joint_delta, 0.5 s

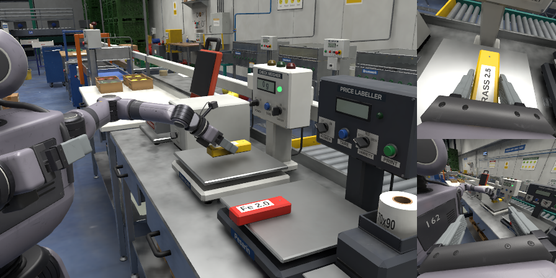R joints 54 24 -6 108 -60 85 -39, 364 -110 359, -19 98 -7, 94 20 28, 94. L joints 89 108 -90 115 44 -61 -116, 377 645 130, 55 57 -62, 71 -70 -2, 54. Torso joints 382. Camera 790 -512 543, -37 88 -30, 92 38 -3

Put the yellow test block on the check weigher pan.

R500500500500499500500500 L489506454491463544536486
